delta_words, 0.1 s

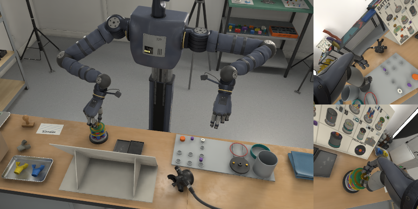R -273 1009 991, 1 100 0, -51 0 -86, 17, tips 15 29 124, 24 61 125, 7 62 126, -10 42 57, -22 40 52. L 289 878 890, 0 100 0, 27 0 96, 31, tips 15 -24 125, 24 -70 126, 6 -70 125, -10 -40 66, -21 -39 59. Base. Camera 1112, 2 66 75, 100 -3 0

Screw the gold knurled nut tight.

R right 1 away 1 cw 10 tipleft 1 close 14t500501500i500500500m500500500r500500501l500500500 L right 0 close 1m500500500r500499500l500500500 B500500500
